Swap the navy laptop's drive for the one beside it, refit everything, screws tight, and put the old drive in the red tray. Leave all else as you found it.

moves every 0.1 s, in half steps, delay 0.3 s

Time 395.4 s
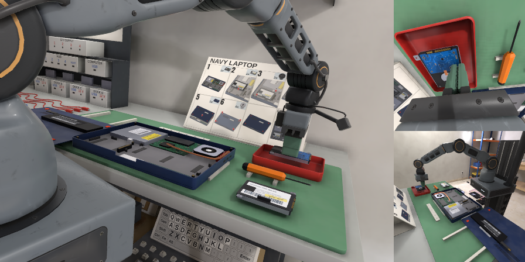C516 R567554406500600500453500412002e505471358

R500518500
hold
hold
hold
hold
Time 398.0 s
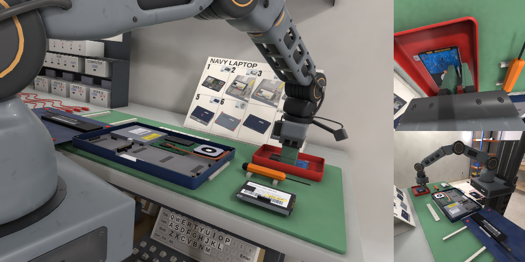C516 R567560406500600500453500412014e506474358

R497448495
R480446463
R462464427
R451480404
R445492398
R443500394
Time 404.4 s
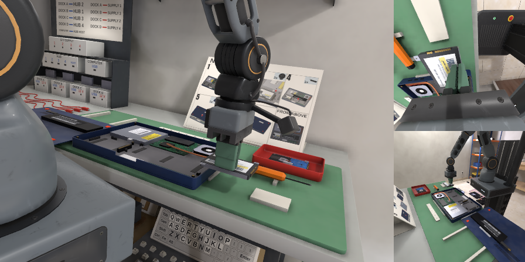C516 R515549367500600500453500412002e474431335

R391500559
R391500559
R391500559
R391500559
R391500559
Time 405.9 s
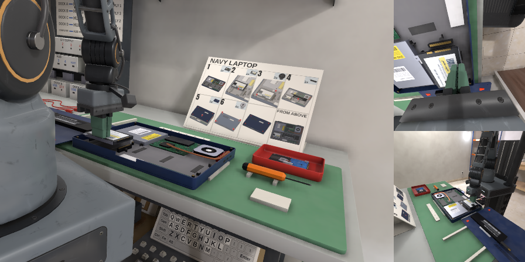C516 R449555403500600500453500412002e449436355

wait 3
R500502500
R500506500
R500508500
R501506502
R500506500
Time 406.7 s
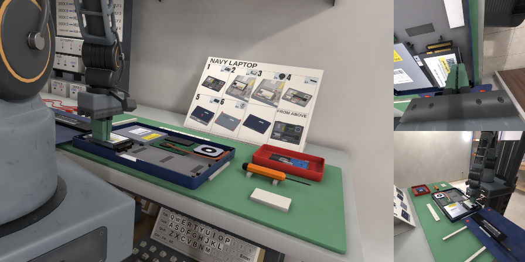C516 R449556403500600500453500412002e449436356

R500506500
R500506500
R500504500
hold
hold
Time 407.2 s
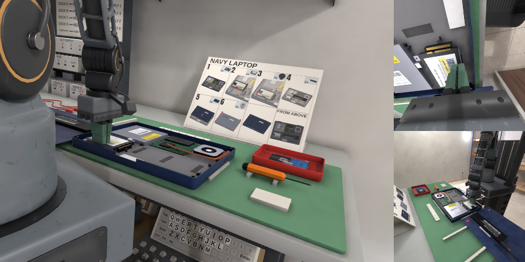C516 R449558403500600500453500412002e449437357

R500502500
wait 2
R500498500
R502496499
hold
R500500500
R500504500
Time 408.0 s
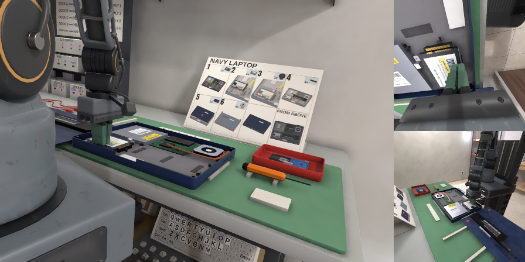C516 R449558403500600500453500412002e449437357

hold
hold
hold
hold
hold
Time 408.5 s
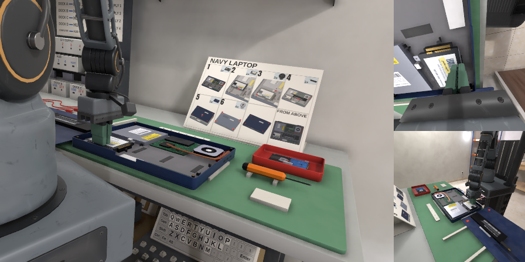C516 R449558403500600500453500412002e449437357

R499500498
R499498498
hold
R500500500
hold
R501502502
hold
R500502500
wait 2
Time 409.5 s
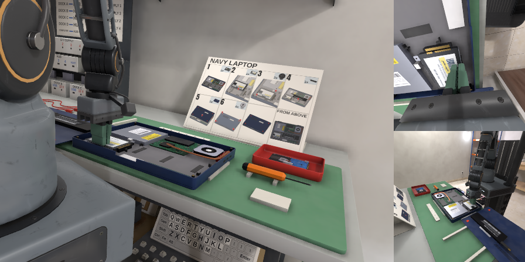C516 R449558403500600500453500412002e449437357

hold
hold
hold
R500502500500500500512
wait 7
R500474500
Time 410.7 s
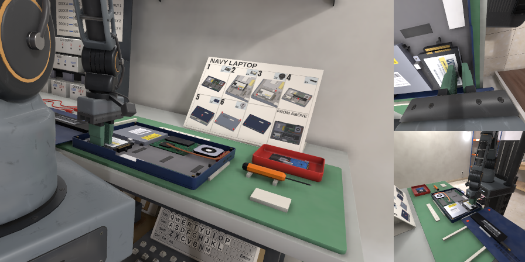C516 R449558403500600500453500412014e449437357

R506448499500500500520
R537440493
R571452488
R598470487
R610484484
R616492481
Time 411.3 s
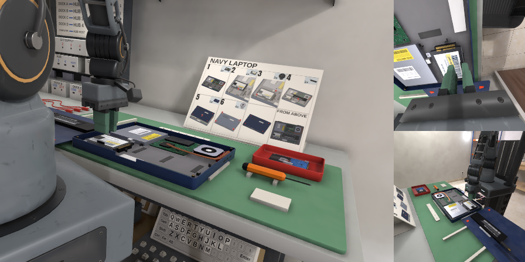C516 R454549402500600500453500411017e450433351

R617492480
R618492482
R618492482
R617494483
R617494483
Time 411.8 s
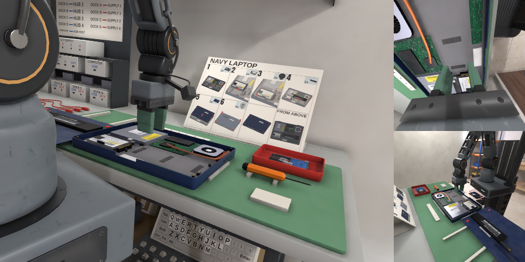C516 R486544397499600500453500412034e463431345

R618492482
R618492482
R616494481
R616494481
R618494482
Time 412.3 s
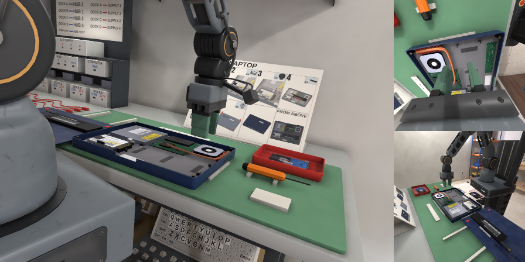C516 R516542392499600500453500412034e476435344

R610498484
R577526491
R538552499
R509554504
R497540506
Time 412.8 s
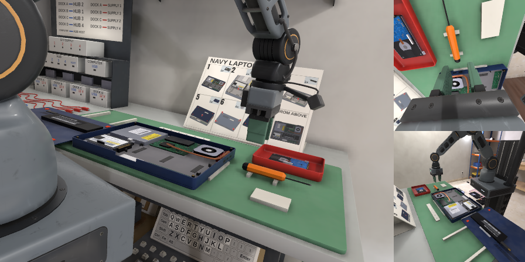C516 R543543388499600500453500412034e490443345

R495520503
R498508501
R500500500
hold
hold
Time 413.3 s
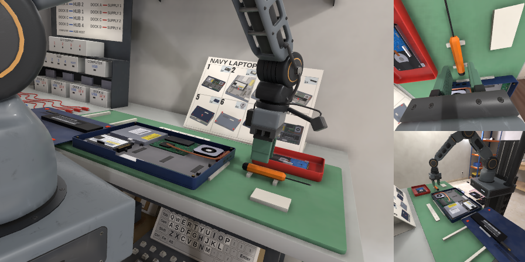C516 R544552388500600500453500412034e493447348

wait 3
R488520507
R476538514500502500500
R479546512
R493540504
R500524500
hold
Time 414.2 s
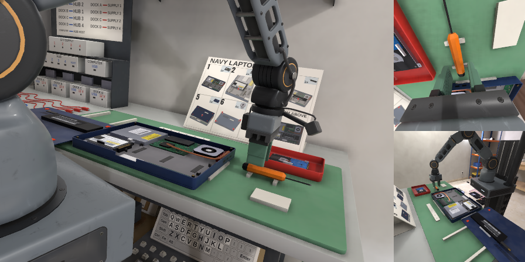C516 R541557390500600500453500412034e494449351

R500500500
R500500500500500500497
hold
R500500500
hold
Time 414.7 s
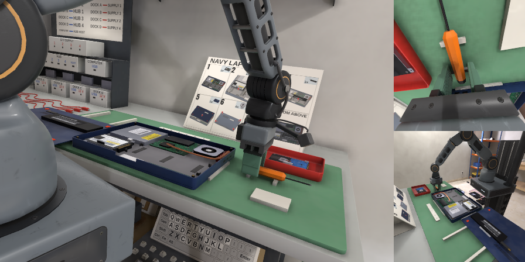C516 R541561390500600500453500412034e495451352

R500500500500500500496
hold
R500500500500500500497
hold
R500500500500500500497
hold
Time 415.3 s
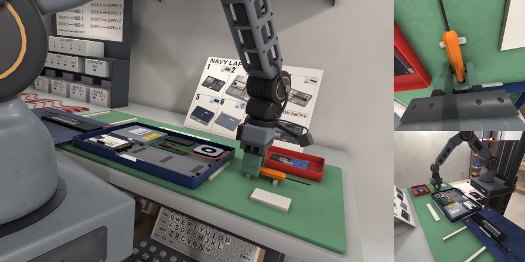C516 R541561390500600500453500412027e495451352

R500500500500500500497
hold
R500500500500500500497
hold
R500500500500500500497
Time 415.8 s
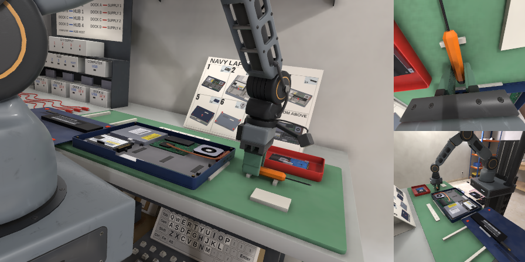C516 R541561390500600500453500412021e495451352

hold
hold
R500500500500500500496
R500500500500500500509
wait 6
R500476500
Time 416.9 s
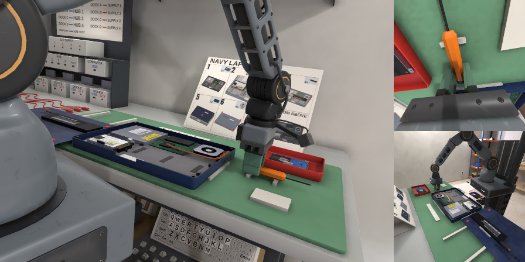C516 R541561390500600500453500412018e495451352

R497452502502500503500
R485446506508500514500
R474456510513500527500
R469466518517500534500
R465470519520498537500
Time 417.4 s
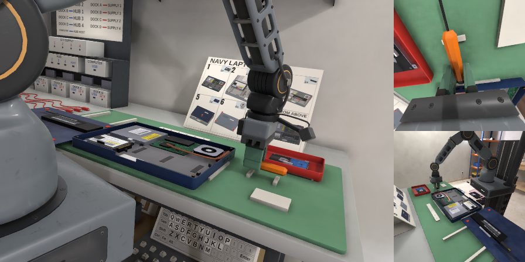C516 R540555391498600501453500412018e493447349

R464474518521498538500
R464474518519500538500
R467476518519500538500
R470480517518500533500
R483502507513500523500
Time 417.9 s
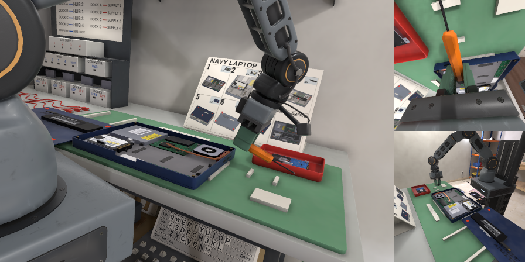C516 R531546395468593517453500412018e494447347

R499520498506500510500
R507520496
R509506495
R510492494497500495500
R514482492494500490500
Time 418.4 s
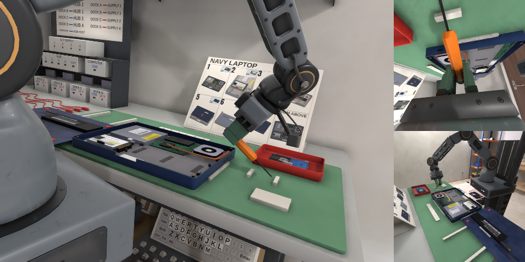C516 R527546397450582527453500412018e498451347

R522474490490500483500
R527470487488500479500
R532468484488500475500
R537468480487500473500
R541470479484500472500
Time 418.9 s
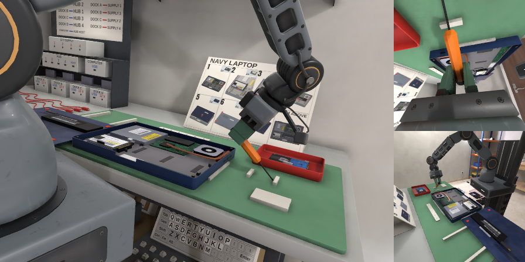C516 R531542395457587523453500412019e496447345

R543474478485500474500
R543480478485500474500
R545482477487500473500
R543488478487500473500
R538492481488500479500
